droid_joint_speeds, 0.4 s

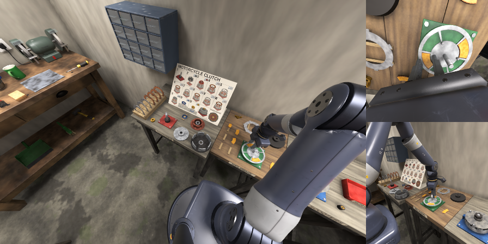R joints -1 44 95 0 41 62, 491 10 41, 0 0 -100, -87 -49 0, 27. Torso joints 520. Base. Camera 3 192 715, 49 31 -81, 53 -85 0

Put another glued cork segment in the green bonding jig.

[-0.06, -0.12, -0.08, 0.01, 0.18, -0.24, 0.70, 0.000, 0.000, 0.000, 0.000]
